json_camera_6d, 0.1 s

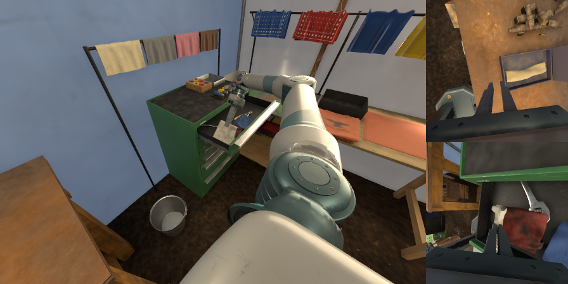R 84 -101 860, -34 91 24, 51 -4 86, 4. L -638 447 59, -17 64 75, -77 -56 30, 20. Base. Head -52 42. Camera 592, 0 -74 -67
{"right": {"position": [0.084, -0.101, 0.860], "rotation": [-0.789, -0.414, 0.455, 0.515, -0.040, 0.857], "gripper": 0.004}, "left": {"position": [-0.638, 0.447, 0.059], "rotation": [-0.613, 0.531, -0.585, -0.772, -0.559, 0.302], "gripper": 0.020}, "base": [0.000, 0.000, 0.000], "head": [-0.908, 0.734]}

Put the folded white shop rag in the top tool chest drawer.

{"right": {"position": [0.099, -0.100, 0.886], "rotation": [-0.789, -0.410, 0.458, 0.485, 0.044, 0.873], "gripper": 0.005}, "left": {"position": [-0.638, 0.447, 0.059], "rotation": [-0.613, 0.532, -0.584, -0.772, -0.558, 0.302], "gripper": 0.020}, "base": [0.000, 0.000, 0.000], "head": [-0.906, 0.734]}
